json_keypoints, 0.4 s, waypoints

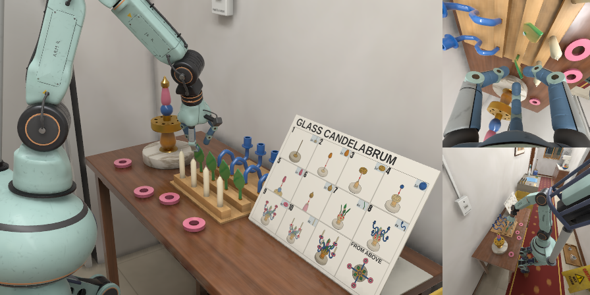R 348 -141 140, 26 17 -95, -87 46 -16, 28, tips 0 -23 147, 19 11 146, -19 11 146. Base. Camera -538 -1146 669, 65 66 -38, 71 -70 -1
{"arm": {"points": [316.1, -161.1, 254.0, 368.6, -152.3, 143.8, 326.4, -129.8, 136.1], "thumb": [0.0, -22.6, 146.8], "index": [19.0, 11.1, 146.2], "middle": [-18.9, 11.2, 146.5]}, "base": [0.0, 0.0, 0.000]}

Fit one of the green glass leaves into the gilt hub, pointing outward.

{"arm": {"points": [318.9, -158.3, 228.2, 365.4, -146.6, 116.9, 335.6, -130.7, 111.4], "thumb": [0.0, -12.5, 146.9], "index": [12.8, 8.0, 146.4], "middle": [-12.7, 7.5, 146.6]}, "base": [0.4, 0.4, 0.001]}
